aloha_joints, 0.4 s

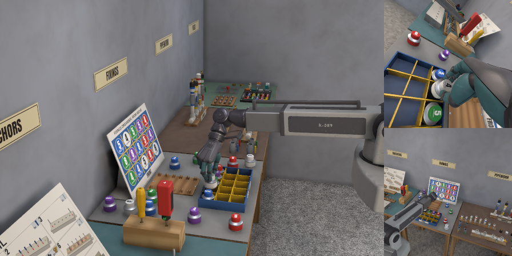R joints 11 84 112 37 -78 -85, 655 -1 894, 0 0 -100, 37 93 0, 25, tips 15 27 121, 24 67 123, 6 68 123, -8 29 64, -17 31 56. Torso joints 657. Base. Camera 428 1379 1639, 20 -91 -36, -98 -21 -1
[0.187, 1.465, 0.112, 0.643, -1.368, -1.477, 0.27, 0.015, 0.027, 0.121, 0.024, 0.067, 0.123, 0.006, 0.068, 0.123, -0.008, 0.029, 0.064, -0.017, 0.031, 0.056, 0.657, 0.000, 0.000, 0.000]

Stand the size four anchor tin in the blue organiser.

[0.187, 1.436, 0.109, 0.645, -1.328, -1.472, 0.11, 0.015, 0.037, 0.119, 0.023, 0.062, 0.122, 0.006, 0.062, 0.121, -0.008, 0.029, 0.063, -0.017, 0.031, 0.057, 0.657, 0.000, 0.000, 0.000]
